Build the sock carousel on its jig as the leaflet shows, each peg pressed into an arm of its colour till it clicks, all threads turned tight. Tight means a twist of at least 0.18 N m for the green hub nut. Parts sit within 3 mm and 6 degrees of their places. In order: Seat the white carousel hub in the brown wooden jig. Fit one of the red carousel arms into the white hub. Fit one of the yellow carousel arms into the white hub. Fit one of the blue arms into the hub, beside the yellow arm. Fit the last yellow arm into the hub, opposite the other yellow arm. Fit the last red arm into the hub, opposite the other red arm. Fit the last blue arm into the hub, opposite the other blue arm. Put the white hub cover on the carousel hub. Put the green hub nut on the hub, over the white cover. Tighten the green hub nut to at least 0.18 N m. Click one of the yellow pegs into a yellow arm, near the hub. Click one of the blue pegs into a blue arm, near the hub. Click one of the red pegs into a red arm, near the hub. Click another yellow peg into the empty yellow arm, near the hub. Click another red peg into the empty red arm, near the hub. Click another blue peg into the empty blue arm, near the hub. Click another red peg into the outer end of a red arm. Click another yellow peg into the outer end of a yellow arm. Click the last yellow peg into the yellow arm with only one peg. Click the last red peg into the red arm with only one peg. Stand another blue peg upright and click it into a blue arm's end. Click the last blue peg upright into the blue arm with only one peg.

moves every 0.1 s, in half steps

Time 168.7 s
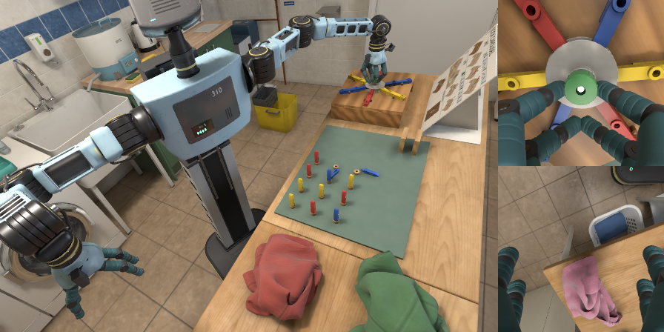C543 R400631314500600500581500559112t519434631i519566631m481566631r481434631e344599361 L609663533499600501528502404023t519519630i519480630m481494626r481506626e535597528

L499502522498646501500
L504502522500644500500e503504501
L507502521500644500500e507508497
L511502519500640500500e510508493
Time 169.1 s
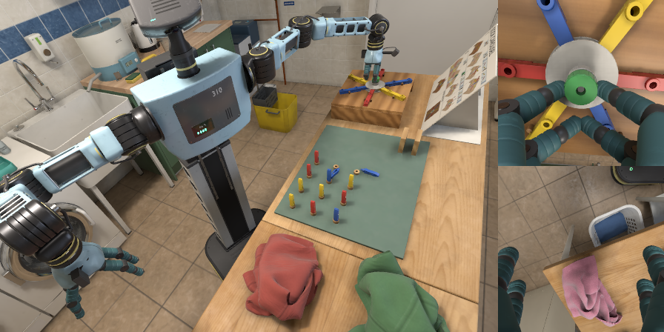C543 R400631314500600500581500559112t519434631i519566631m481566631r481434631e344599361 L610663537500600501446501416023t519519630i519480630m481494626r481506626e535597528

L513502514501624502500e513504490
L510502508501598502500t500489497i500519493m500506497r500494497e512502488
L508500503500562500500t500496499i500507498m500502499r500498499e509504491
Lt500501500i500499500m500499500r500501500
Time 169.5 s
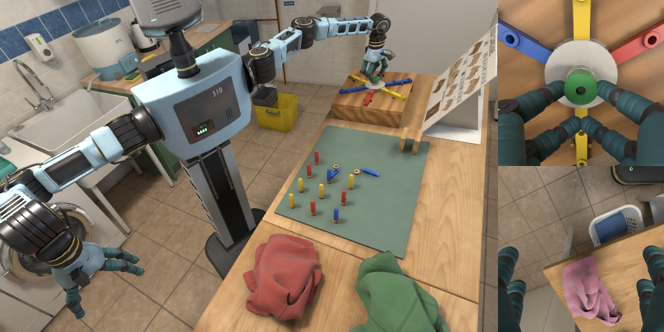C543 R400631314500600500581500559112t519434631i519566631m481566631r481434631e344599361 L612663538500600501411501455025t519520630i519479630m481494626r481507626e537598526

Lt500503500i500497500m500497500r500503500
Lt500505500i500495500m500495500r500505500
Lt500507500i500494500m500487503r500513503
L498500501t500505501i500497501m500485504r500514504
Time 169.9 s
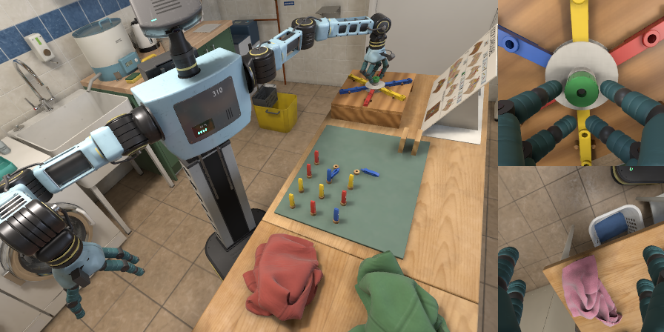C543 R400631314500600500581500559112t519434631i519566631m481566631r481434631e344599361 L612663538500600501410501457036t519526630i519474631m481485628r481515628e537598526

Lt499501501m500487504r500513504
L496498502500496500500m500492502r500508502
L496498500500474500500m500495501r500505501
L491498495500446500500
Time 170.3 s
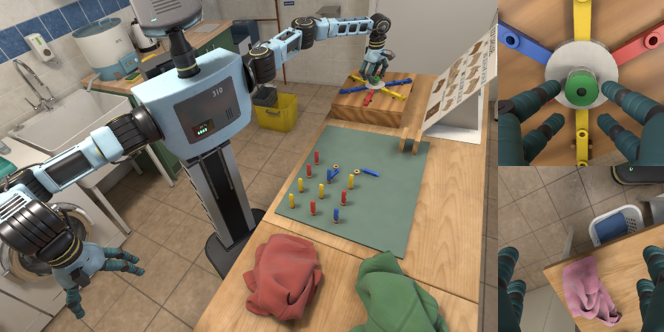C543 R400631314500600500581500559112t519434631i519566631m481566631r481434631e344599361 L612663538500600501413501450037t518526631i519474631m481475631r481525631e537598526

L489500490500410500500
L487500486500382500500e491496509
L488498483501364502500e492498506
L491498480500358500500e495500502
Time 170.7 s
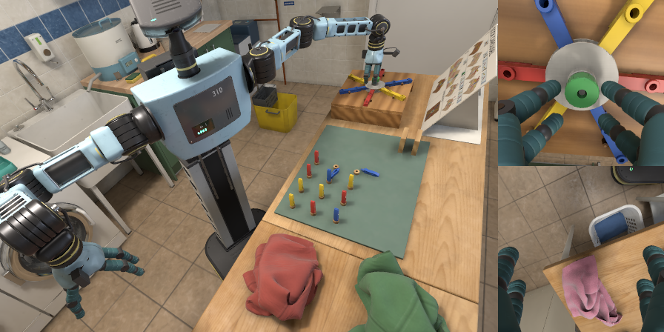C543 R400631314500600500581500559112t519434631i519566631m481566631r481434631e344599361 L610663535499600501465501406036t518526631i519474631m481474631r481526631e535597527

L495498480500356500500e500496500
L499500478500356500500e504498498
L504500480500356500500e510496493
L509500481501356502500e513500490
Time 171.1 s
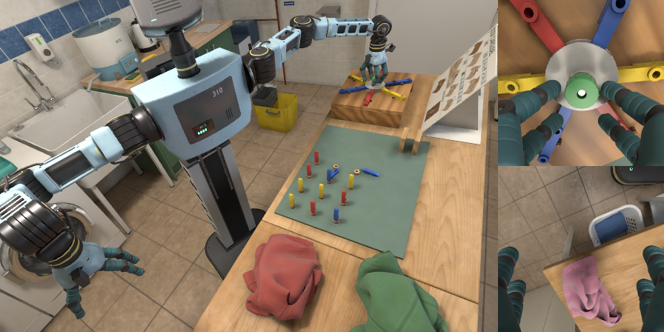C543 R400631314500600500581500559112t519434631i519566631m481566631r481434631e344599361 L610663532498600500547501412036t518526631i519474631m481474631r481526631e535597527

L513498485501356502500e519500485
L517498488500356500500e518500485
L518498492500358500500e519502485
L520500495502358499500e523502483
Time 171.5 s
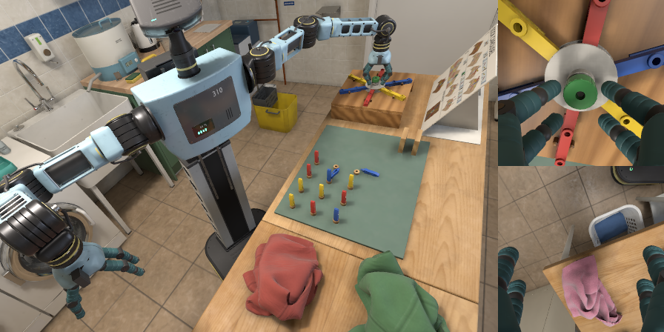C543 R400631314500600500581500559112t519434631i519566631m481566631r481434631e344599361 L613663530498600499597502478036t518526631i519474631m481474631r481526631e538597525

L520500500501358502500e522504481
L520500504503356501500
L518498510502356499500
L516498515502356499500
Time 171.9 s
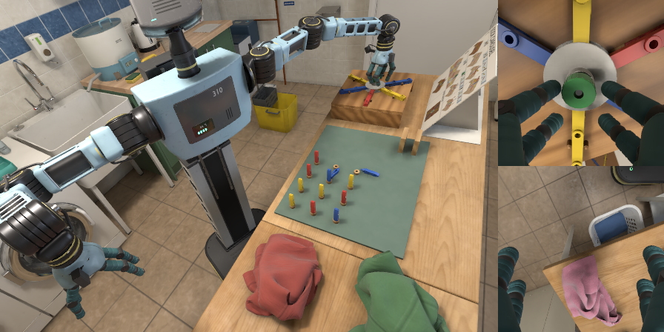C543 R400631314500600500581500559112t519434631i519566631m481566631r481434631e344599361 L617663530499600498581502559036t518526631i519474631m481474631r481526631e542597521

L512498517502356499500
L509498520501356502500
L505498520501358502500e511504491
L501498522501358502500e505506496
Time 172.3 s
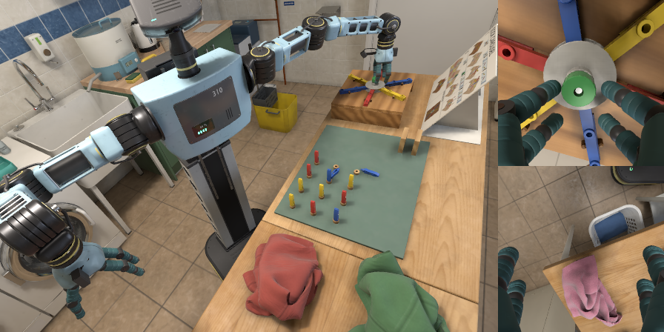C543 R400631314500600500581500559112t519434631i519566631m481566631r481434631e344599361 L619663534499600498509502600036t518526631i519474631m481474631r481526631e545597519

L495500522503358501500
L490500522503356501500
L485498520503356501500
L483498516502360499500
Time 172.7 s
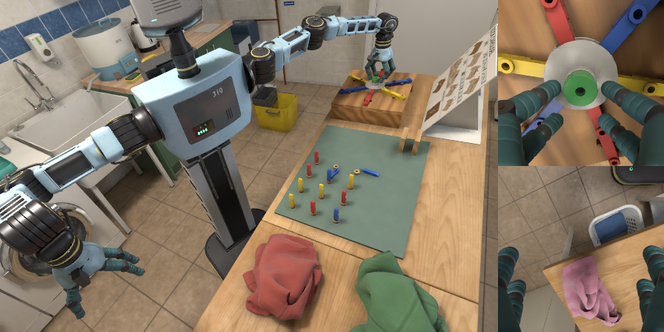C543 R400631314500600500581500559112t519434631i519566631m481566631r481434631e344599361 L617664537500600500431500573036t518526631i519474631m481474631r481526631e544597519

L483498512502378499500
L484498509500402500500e485498516
L489498505500438500500
hold
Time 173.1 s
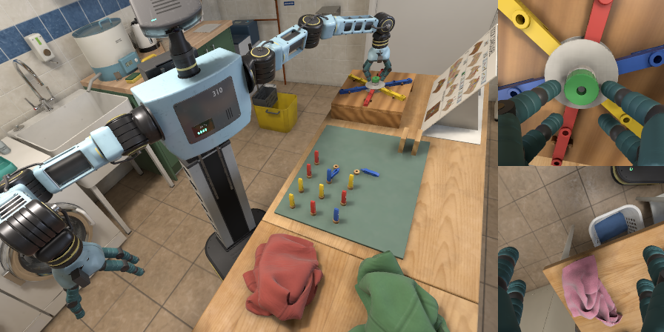C543 R400631314500600500581500559112t519434631i519566631m481566631r481434631e344599361 L615663539500600500404500527036t518526631i519474631m481474631r481526631e542596522

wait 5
L497498499
hold
hold
hold
Lt500495500i500506500m500504501r500496501
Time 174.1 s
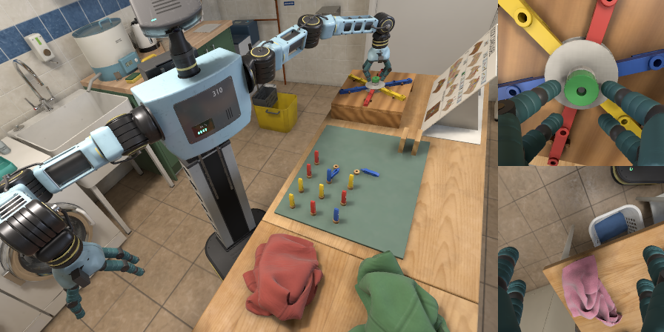C543 R400631314500600500581500559112t519434631i519566631m481566631r481434631e344599361 L615663538500600500403500525036t518526631i519474631m481474631r481526631e541596522

L497498499
Lt500495500i500506500m500505500r500495500
Lt500495500i500505500m500506500r500494500
Lt500494498i500510497m500509497r500491497
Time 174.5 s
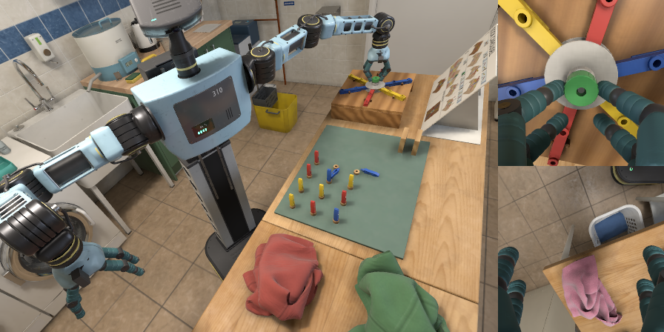C543 R400631314500600500581500559112t519434631i519566631m481566631r481434631e344599361 L615663538500600500403500525026t518521632i519479632m481480631r481520631e541596522

Lt500484493i500525489m500523490r500477490
L500500500500514500500t500477489i500535481m500531483r500469483
L504498498500538500500t500481492i500530485m500520489r500480489
L508498494500572500500t500484494i500527487m500510495r500490495
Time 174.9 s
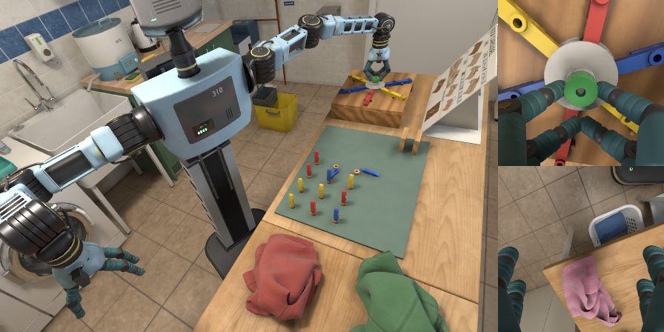C543 R400631314500600500581500559112t519434631i519566631m481566631r481434631e344599361 L616663538500600500407500537023t518519630i519480631m481495625r481505626e542596522

L513498490500606500500t500486495i500525489m500507497r500493497
L513498485500628500500t500487495i500523490m500506497r500494497
L511498482500640500500i500522491m500505498r500495498
L508498479500642500500t500488496i500521491m500504498e506506495
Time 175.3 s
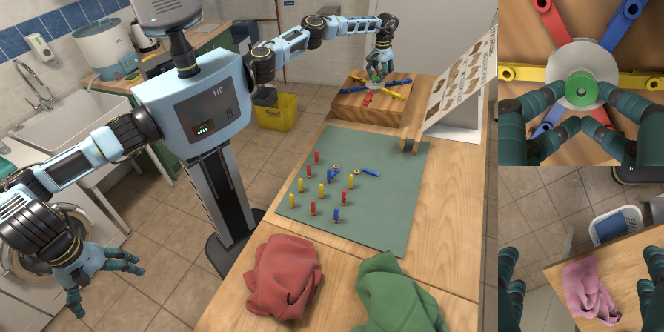C543 R400631314500600500581500559112t519434631i519566631m481566631r481434631e344599361 L618663536500600500457500590023t518520630i519480631m481494626r481506626e544596520

L503498479500644500500r500496498e503506501
L499498478500644500500e495504504
L494498478500644500500e489500509
L489498481500644500500e487500515
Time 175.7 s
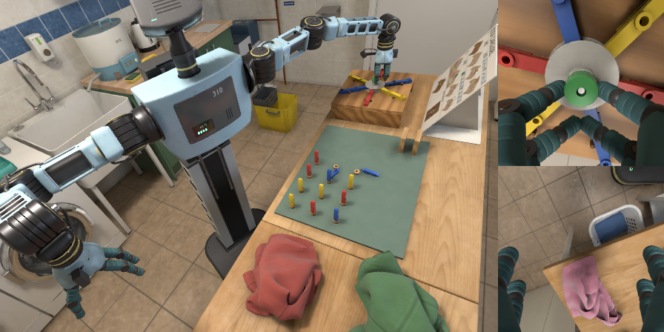C543 R400631314500600500581500559112t519434631i519566631m481566631r481434631e344599361 L618664532500600500540500592023t518520630i519480631m481494626r481506626e544597520

L485498482500642500500
L482498484500642500500
L479498488500642500500
L477498493500644500500e477500522
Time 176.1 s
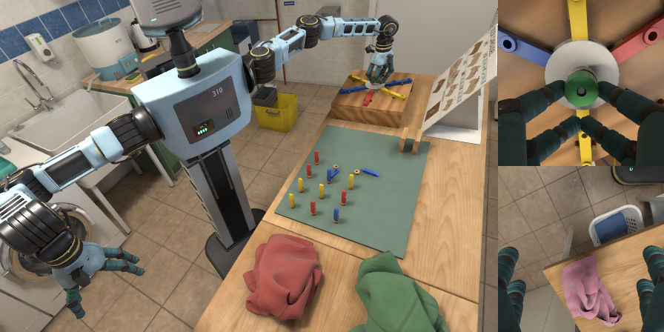C543 R400631314500600500581500559112t519434631i519566631m481566631r481434631e344599361 L615664529500600500595500531023t518520630i519480631m481494626r481506626e540596523

L477498497500644500500e476500520
L477498502498644501500e473502519
L477498506498644501500e479500516
L479498512498644501500e482504515
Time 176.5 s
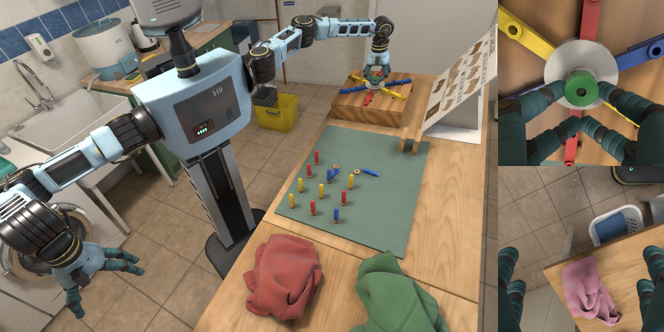C543 R400631314500600500581500559112t519434631i519566631m481566631r481434631e344599361 L611664530500600500586500449023t518520630i519480631m481494626r481506626e537597526

L482498515500644500500
L484498518500642500500
L489498520500644500500
L495498522500644500500e497504503
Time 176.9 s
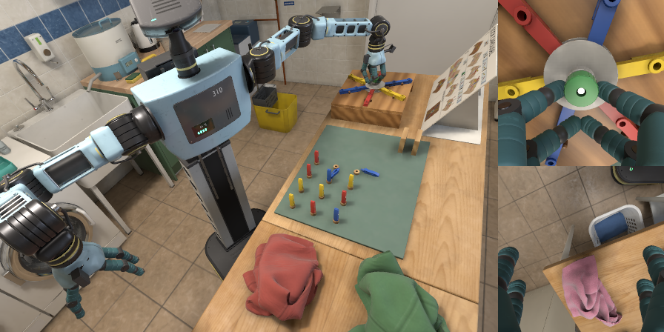C543 R400631314500600500581500559112t519434631i519566631m481566631r481434631e344599361 L609664533500600500518500402023t518520630i519480631m481494626r481506626e534596528

L499498522500644500500e502506499
L504500522500642500500e507508497
L507500521500644500500e512506492
L510498517500632500500e514504487
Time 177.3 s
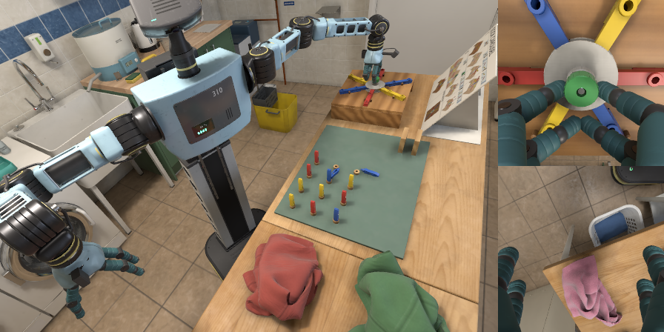C543 R400631314500600500581500559112t519434631i519566631m481566631r481434631e344599361 L610664537500600500439500421023t518520630i519480631m481494626r481506626e535598528

L512498512500612500500e516506486
L510498507500580500500t500494498i500511496m500502499r500498499
L503498503500544500500t500499500i500499500m500501500r500501500
Lt500502500i500498500m500498500r500502500
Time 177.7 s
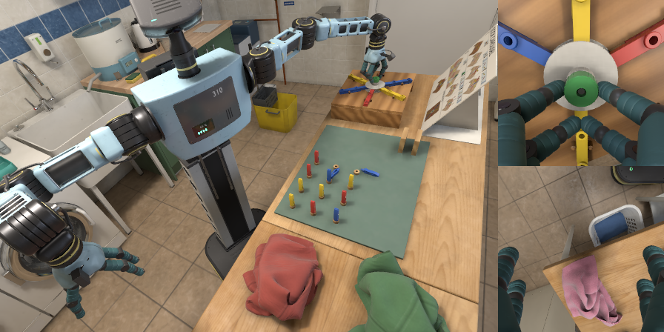C543 R400631314500600500581500559112t519434631i519566631m481566631r481434631e344599361 L612664538500600500411500455026t518521631i519479631m481493626r481507627e537598526

Lt500504500i500496500m500496500r500504500
Lt500507500i500495500m500488502r500511502
Li500495499m500486503r500514503
Lt500501501i500497500m500487504r500513504
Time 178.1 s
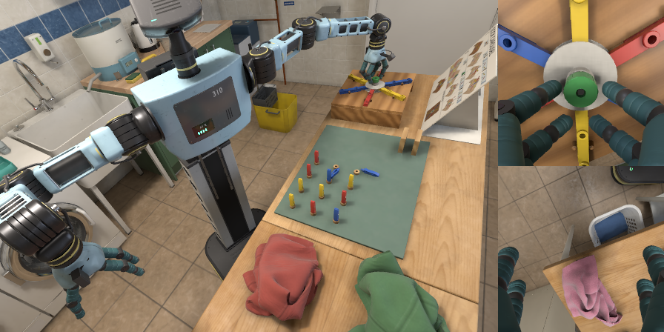C543 R400631314500600500581500559112t519434631i519566631m481566631r481434631e344599361 L612664538500600500410500456038t518528631i519474631m481482629r481518629e537598526

Li500499500m500491503r500509503
L496500500500486500500t500499500m500494501r500506501
L495500498500462500500m500496501r500504501
L490498493500428500500
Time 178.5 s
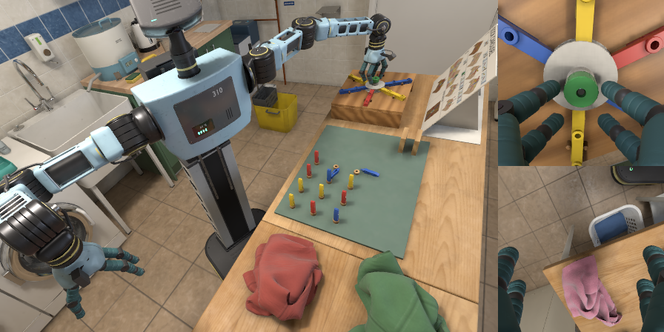C543 R400631314500600500581500559112t519434631i519566631m481566631r481434631e344599361 L611664538499600500417500445037t518526631i519473631m481475631r481526631e537598526

L488498488499394498500
L485498482499372498500e482496515
L486498480500360500500e485500511
L493498479500358500500e492502506
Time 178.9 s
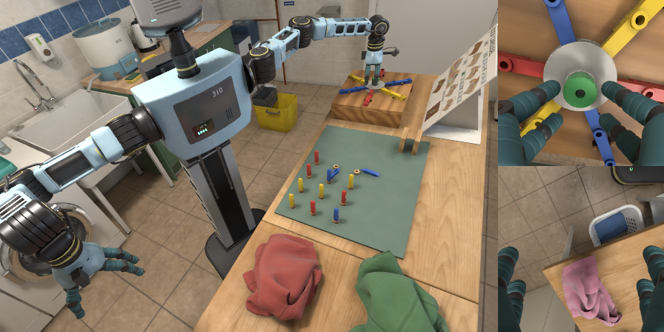C543 R400631314500600500581500559112t519434631i519566631m481566631r481434631e344599361 L609664535500600500476500403037t518526631i519473631m481474631r481526631e534597528

L497498479500356500500
L503500479500356500500
L506500480500356500500
L511498482500356500500e514502492
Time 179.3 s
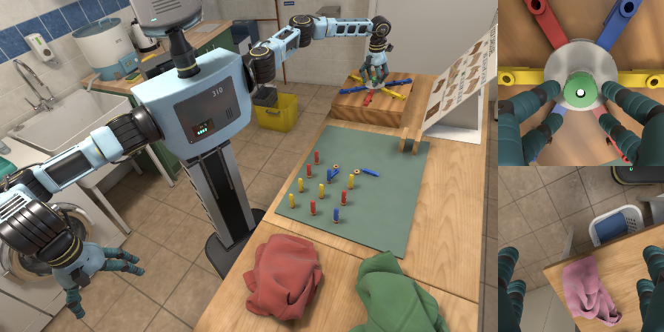C543 R400631314500600500581500559112t519434631i519566631m481566631r481434631e344599361 L610664531500600500557500418037t518526631i519473631m481474631r481526631e535596528

L515498484500356500500
L518498487499356498500
L519500493500356500500
L521500497500356500500
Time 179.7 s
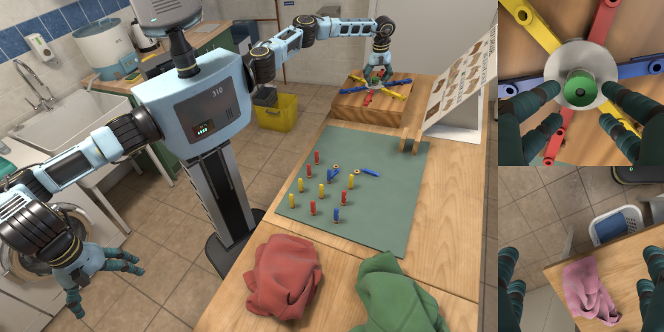C543 R400631314500600500581500559112t519434631i519566631m481566631r481434631e344599361 L613664529500600500599500490037t518526631i519473631m481474631r481526631e538596525

L521498503500356500500e522504481
L520498506502358499500e520506482
L518498511502358499500e520508482
L514498516500358500500
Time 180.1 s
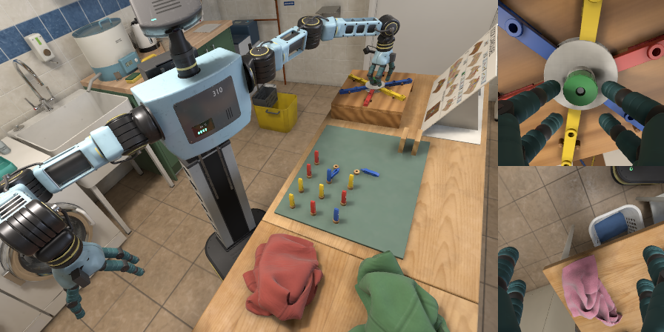C543 R400631314500600500581500559112t519434631i519566631m481566631r481434631e344599361 L617664530500600500574500568037t518526631i519473631m481474631r481526631e542597522

L511500519500356500500
L506498522500356500500
L502498523502356499500
L497498523502356499500
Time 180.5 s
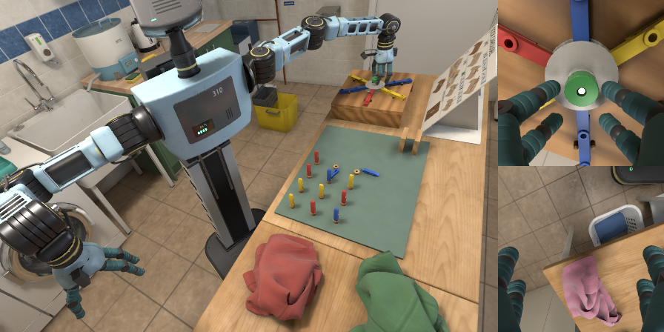C543 R400631314500600500581500559112t519434631i519566631m481566631r481434631e344599361 L618664534500600500497500600037t518526631i519473631m481474631r481526631e544597519

L493498523500356500500
L488498521500358500500e493502510
L484498518500358500500
L482500515500368500500
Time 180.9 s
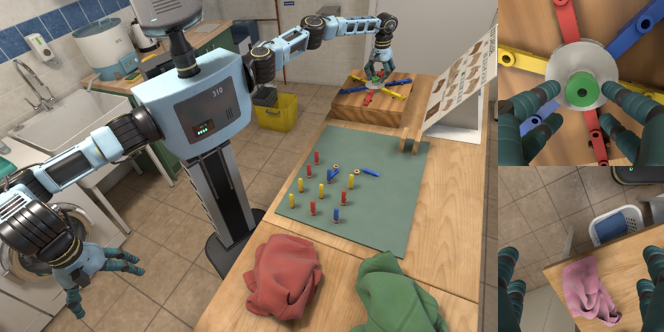C543 R400631314500600500581500559112t519434631i519566631m481566631r481434631e344599361 L617664537500600500423500564037t518526631i519473631m481474631r481526631e544597520

L483500512500388500500
L487498506500420500500
L491498504500456500500
hold
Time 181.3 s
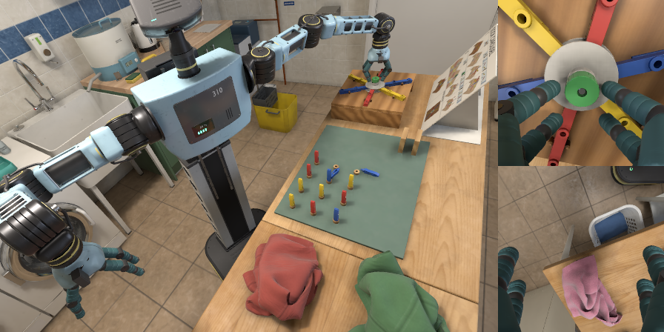C543 R400631314500600500581500559112t519434631i519566631m481566631r481434631e344599361 L615664538500600500403500524037t518526631i519473631m481474631r481526631e542596522

hold
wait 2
Lt500495500i500505500m500505500r500495500
hold
L498498501t500495500i500505500m500505500r500495500
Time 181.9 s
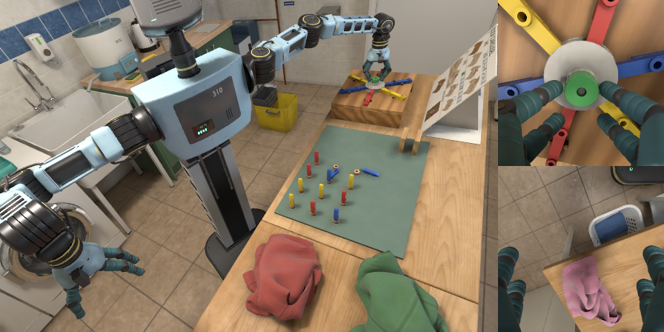C543 R400631314500600500581500559112t519434631i519566631m481566631r481434631e344599361 L615664538500600500403500524030t518523631i519476631m481477631r481523631e542596522

Lt500495500i500505500m500505500r500495500
Lt501500500i500505500m500504500r500496500
Lt500494498i500509497m500509497r500491497
Lt500483493i500525489m500523489r500476489
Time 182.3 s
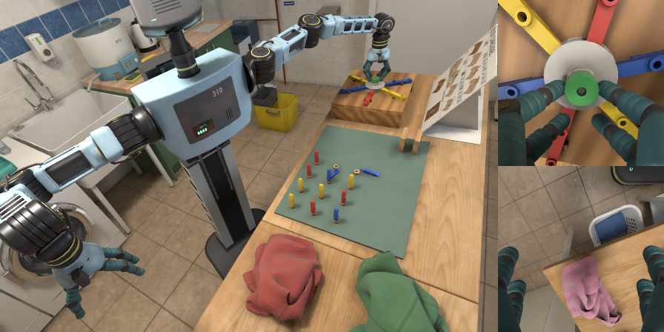C543 R400631314500600500581500559112t519434631i519566631m481566631r481434631e344599361 L615664538500600500403500524026t519522631i519479631m481483631r481518631e542596522

Lt500474488i500536480m500533480r500466480
L500498500500514500500t500477490i500533483m500524486r500476486
L504498498500538500500t500478491i500532484m500516491r500484491
L508498494500572500500t500480493i500530486m500514493r500486493
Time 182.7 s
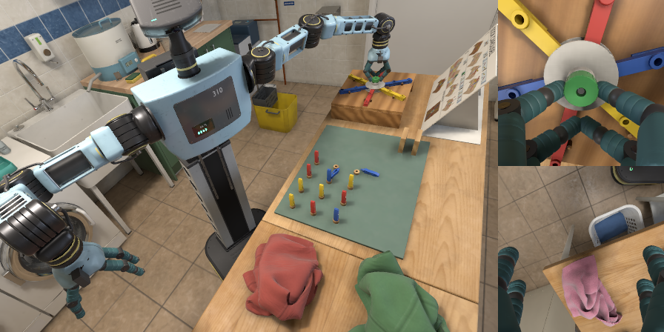C543 R400631314500600500581500559112t519434631i519566631m481566631r481434631e344599361 L615664538500600500405499532023t518519630i519480631m481495625r481505626e542596521

L513498490500606500500t500481493i500528487m500513494r500487494
L513498485499628498500t500482494i500527488m500512495r500489494e511508491
L511498482499640498500t500484494i500525489m500510495r500490495e510508493
L508498479500642500500t500485495i500523491m500508496r500492496e505506498
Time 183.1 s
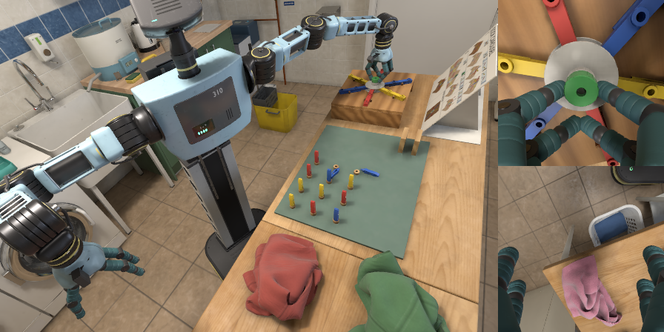C543 R400631314500600500581500559112t519434631i519566631m481566631r481434631e344599361 L618664536500600500446500584023t519520630i519480631m481494627r481505626e544597520

L503498479500644500500t500486495i500521492m500506497r500494497e502502499
L498498477500644500500t500488496i500519493m500505498r500495498e496500506
L494498478500644500500i500518493m500504498r500496498e490500511
L489498481500644500500t500489497i500518494m500503499r500497499e485500516
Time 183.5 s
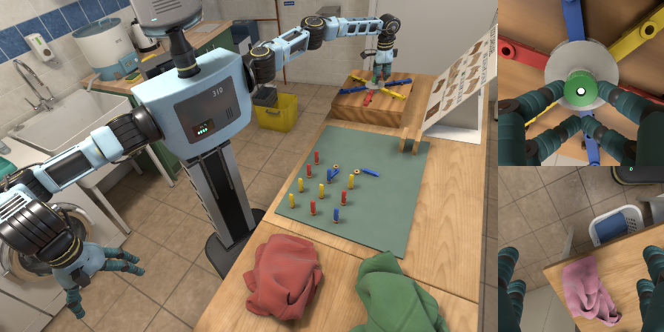C543 R400631314500600500581500559112t519434631i519566631m481566631r481434631e344599361 L618664533500600500518500598024t519520630i519480631m481494627r481506627e544597520

L485498482500644500500i500517494
L480498485500644500500m500503499
L478498490500642500500t500490497i501516494m500502499r500498499
L475498494500642500500t500491497i501515495m500501499r500499499e480500523
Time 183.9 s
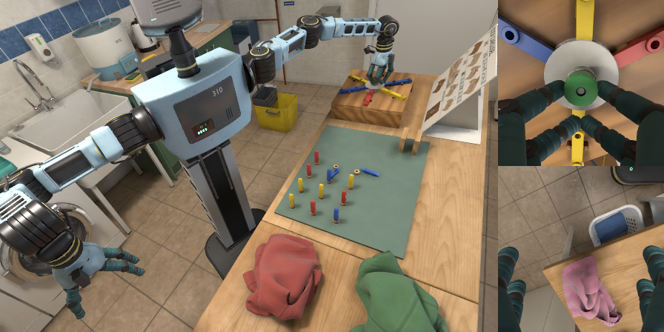C543 R400631314500600500581500559112t519434631i519566631m481566631r481434631e344599361 L616664529500600501591500541024t519520631i519480631m481493627r481507627e540596523

L475498498498644501500e476502520
L475498503498644501500t500492498i501514496m500500499r500500499e476506520
L476498509498644501500t500491498m500501500r500499500
L477498513500644500500t499490497i501516494m500502499r500498499
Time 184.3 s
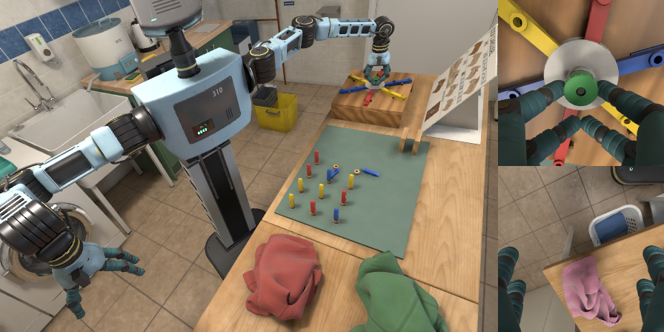C543 R400631314500600500581500559112t519434631i519566631m481566631r481434631e344599361 L612664530500600500591500459024t519520631i519480631m481493627r481507627e536597526

L481498515500644500500i501516494m500503499r500497499
L485500520500644500500i501515495m500502500r500498500
L490498522500644500500t500491497i501514495m500501500r500499500e492504506
L495498522500644500500i501514495e497508503
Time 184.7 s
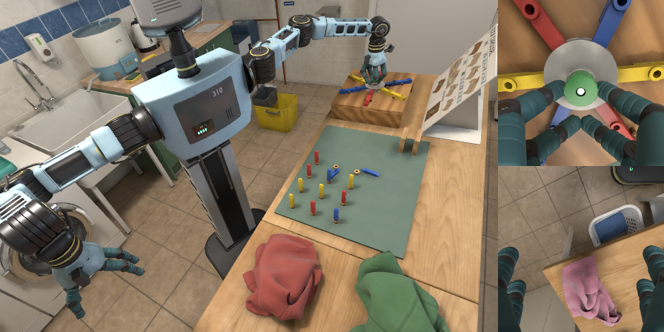C543 R400631314500600500581500559112t519434631i519566631m481566631r481434631e344599361 L609664533500600500529500404024t518520631i519479631m481493627r481507627e534596528

L499500522500644500500t500492498i501513496m500499500r500501500e502510499
L504500522500644500500t500493498i501512496e509506496
L507500521500644500500i501512496m500499500r500501500e514504492
L512498517500632500500i501512496e517504488
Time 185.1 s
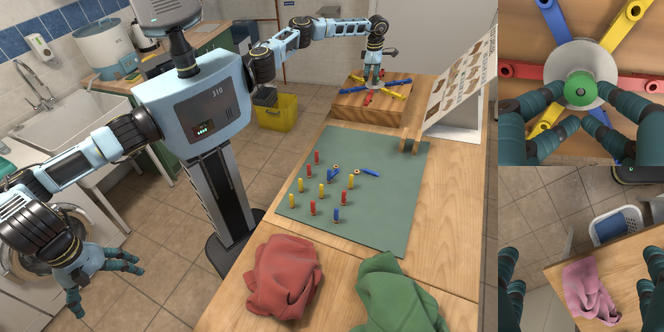C543 R400631314500600500581500559112t519434631i519566631m481566631r481434631e344599361 L610664537500600500447500415024t518520631i519479631m481492627r481508628e535598528

L512498512500612500500i501514496e516504486
L510498507500580500500t500496499i501507498e512508488
L504498505500544500500t500499500i500499500e506504495
Lt500502500i500498500m500498500r500502500
